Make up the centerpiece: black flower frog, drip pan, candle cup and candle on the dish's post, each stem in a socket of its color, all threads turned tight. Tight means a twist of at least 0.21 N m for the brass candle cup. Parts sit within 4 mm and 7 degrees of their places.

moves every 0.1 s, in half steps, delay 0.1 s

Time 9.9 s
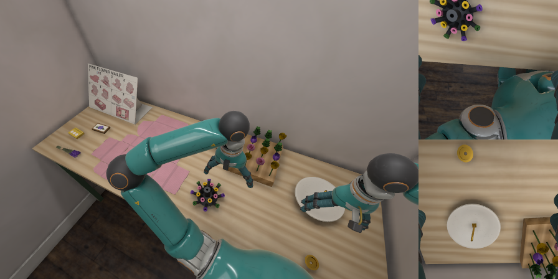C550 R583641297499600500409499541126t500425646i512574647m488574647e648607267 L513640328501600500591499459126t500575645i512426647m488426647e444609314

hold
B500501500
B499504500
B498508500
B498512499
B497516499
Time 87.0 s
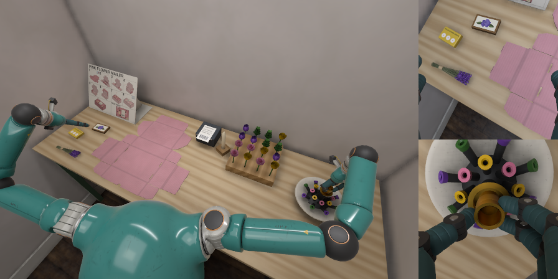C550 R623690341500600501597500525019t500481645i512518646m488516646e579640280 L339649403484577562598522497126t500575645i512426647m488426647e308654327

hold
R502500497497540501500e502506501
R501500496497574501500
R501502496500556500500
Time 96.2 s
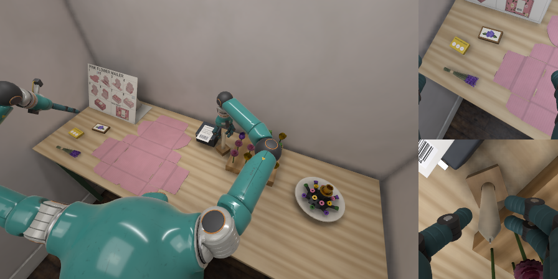C550 R514693419501600500594499535032t500475645i512524646m488524646e549639352 L339628403484576563597522498126t500575645i512426647m488426647e308621315

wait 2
Rt500503500i500496500m500496500
Rm500495500
Rt500504500i500496500
Rt500503500i500496500m500495500
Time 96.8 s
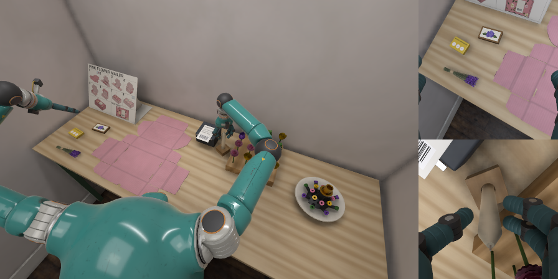C550 R514694419501600500594499535027t500477645i512521646m488521646e549640352 L339628403484576563597522498126t500575645i512426647m488426647e308621315

Rt500503500i500496500m500495500
Rt500503501i500496500m500495500
Rt500503501i500496500m500495500
Rt500504500i500496500m500495500
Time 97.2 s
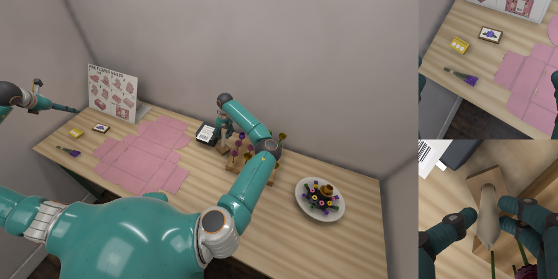C550 R514694419501600501594499535019t500480645i512518646m488516647e549640352 L339628403484576563597522498126t500575645i512426647m488426647e308621315

Rt500500499i500496500m500500499
Rt500499500i500496501m500501500
Ri500496500
Ri500495500
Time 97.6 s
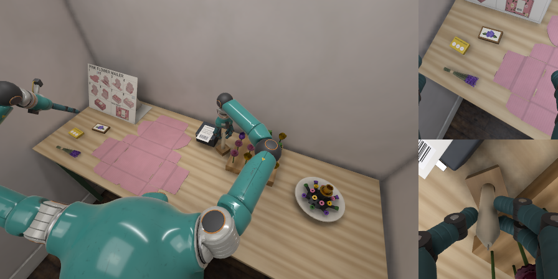C550 R514694419501600501594499535017t500481645i512513647m488516647e549640352 L339628403484576563597522498126t500575645i512426647m488426647e308621315

Ri500494500m500499500
Ri500495500
Rt500502500i500499500
Rt500505498i500498498m500496498
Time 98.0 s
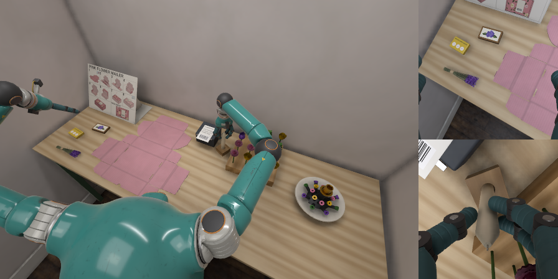C550 R514694419501600501594499535014t500480646i512508647m488516647e549640352 L339628403484576563597522498126t500575645i512426647m488426647e308621315

R500498500
R500488500t500505498i500497498
R500470500t500505499i500497499m500495499e498478499
R500442500t500506498
